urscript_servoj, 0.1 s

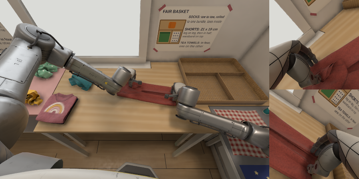R joints 34 46 -65 118 5 -78 82, 591 -165 877, 12 -1 -99, 99 -4 12, 34, tips 14 25 134, 25 76 136, 6 76 135, -11 76 131. L joints 79 44 -115 108 16 -58 119, 654 107 886, 12 -1 -99, -99 5 -12, 34, tips 14 -26 134, 25 -76 135, 6 -76 135, -11 -76 132. Torso joints 793. Base. Head 9 52. Camera 131 11 1485, 61 9 -79, 15 -99 0
servoj([0.5992, 0.7952, -1.1425, 2.0556, 0.0906, -1.3587, 1.4266]) # right
rq_move(171) # right
set_thumb([0.014, 0.025, 0.134]) # right
set_index([0.025, 0.076, 0.136]) # right
set_middle([0.006, 0.076, 0.135]) # right
set_ring([-0.011, 0.076, 0.131]) # right
servoj([1.3766, 0.7764, -2.0002, 1.8833, 0.2842, -1.0077, 2.0699]) # left
rq_move(172) # left
set_thumb([0.014, -0.026, 0.134]) # left
set_index([0.025, -0.076, 0.135]) # left
set_middle([0.006, -0.076, 0.135]) # left
set_ring([-0.011, -0.076, 0.132]) # left
set_torso([0.793])
set_base([0.000, 0.000, 0.0000])
set_head([0.1498, 0.9002])

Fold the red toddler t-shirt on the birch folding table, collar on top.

servoj([0.5877, 0.7843, -1.1423, 2.0162, 0.0157, -1.3147, 1.4397]) # right
rq_move(170) # right
servoj([1.3494, 0.7650, -1.9879, 1.8448, 0.2126, -1.0229, 2.0884]) # left
set_thumb([0.015, -0.026, 0.134]) # left
set_base([0.000, 0.000, 0.0002])
